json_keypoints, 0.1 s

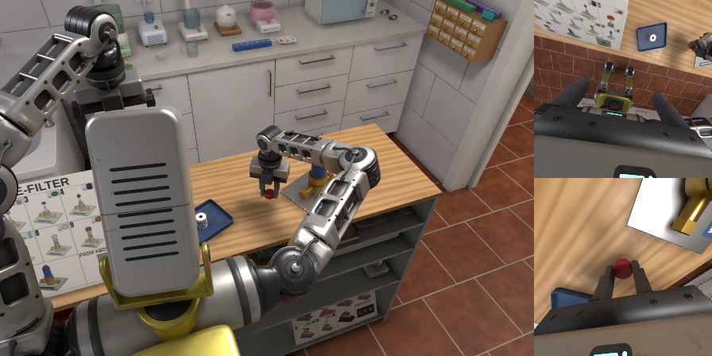R 473 -344 57, 0 0 -100, -56 -83 0, 31. L 341 13 464, 0 0 -100, 0 -100 0, 110. Base. Camera -332 -29 931, 68 -26 -68, -35 -94 1
{"right": {"points": [473.4, -343.3, 177.0, 487.6, -322.6, 56.9, 459.1, -364.5, 57.0]}, "left": {"points": [340.9, 12.9, 583.7, 341.2, -52.2, 463.8, 341.1, 77.8, 463.7]}, "base": [0.0, 0.0, 0.000]}

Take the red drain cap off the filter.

{"right": {"points": [472.6, -344.4, 145.7, 478.5, -336.1, 25.7, 467.0, -352.8, 25.7]}, "left": {"points": [340.9, 12.7, 583.8, 341.1, -52.4, 463.8, 341.0, 77.6, 463.8]}, "base": [-0.1, 0.0, 0.000]}
